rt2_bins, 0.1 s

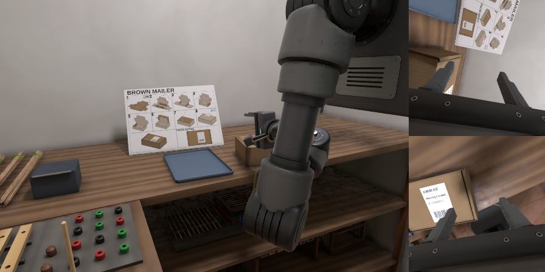R 450 -110 182, 16 -5 -99, -28 -96 0, 80. L 449 159 148, 99 -5 -14, 14 -1 99, 80. Base. Camera -283 647 362, 88 -39 -26, -41 -91 -4

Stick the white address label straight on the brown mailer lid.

0 128 128 128 128 128 128 69 129 137 134 128 129 122 70 128 128 128
